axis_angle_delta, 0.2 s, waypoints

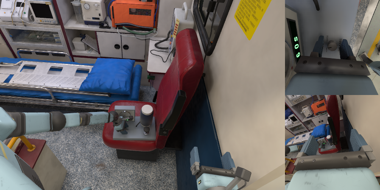R 567 -172 677, 71 70 -7, 69 -71 -12, 94. L 627 391 64, 32 -31 -89, -70 -72 0, 47. Camera 239 -200 1205, 46 50 -73, 76 -65 3

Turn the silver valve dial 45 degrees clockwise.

right position: 0.0 0.0 0.0
left position: 0.1 0.1 0.3; rotation: 0.00 0.00 1.00 6.7
